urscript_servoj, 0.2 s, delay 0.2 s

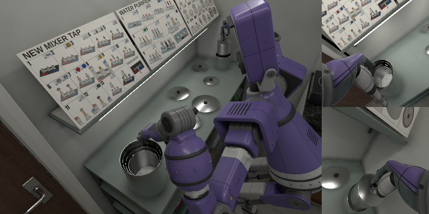R joints 139 72 -88 51 -109 73 -162, 524 -671 234, -1 0 -100, 76 -65 -1, 10, tips 15 34 124, 24 57 125, 6 60 125, -10 42 56. L joints 6 75 84 126 97 -111 23, 304 408 302, 0 0 -100, -100 0 0, 96, tips 15 12 123, 21 -106 124, 4 -106 125, -13 -107 122. Torso joints 363. Base. Camera -6 701 847, 52 -55 -65, -79 -60 -11
servoj([2.4305, 1.2632, -1.5399, 0.8867, -1.9061, 1.2776, -2.8298]) # right
rq_move(229) # right
set_thumb([0.015, 0.034, 0.124]) # right
set_index([0.024, 0.057, 0.125]) # right
set_middle([0.006, 0.060, 0.125]) # right
set_ring([-0.010, 0.042, 0.056]) # right
servoj([0.1057, 1.3091, 1.4666, 2.2047, 1.6942, -1.9378, 0.4021]) # left
rq_move(0) # left
set_thumb([0.015, 0.012, 0.123]) # left
set_index([0.021, -0.106, 0.124]) # left
set_middle([0.004, -0.106, 0.125]) # left
set_ring([-0.013, -0.107, 0.122]) # left
set_torso([0.363])
set_base([0.000, 0.000, 0.0000])

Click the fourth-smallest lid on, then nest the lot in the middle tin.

servoj([2.3937, 1.2996, -1.5454, 0.9479, -1.9058, 1.2384, -2.7915]) # right
rq_move(255) # right
set_thumb([0.017, 0.052, 0.118]) # right
set_index([0.022, 0.048, 0.122]) # right
set_middle([0.006, 0.052, 0.121]) # right
servoj([0.1054, 1.3080, 1.4664, 2.2040, 1.6936, -1.9377, 0.4006]) # left
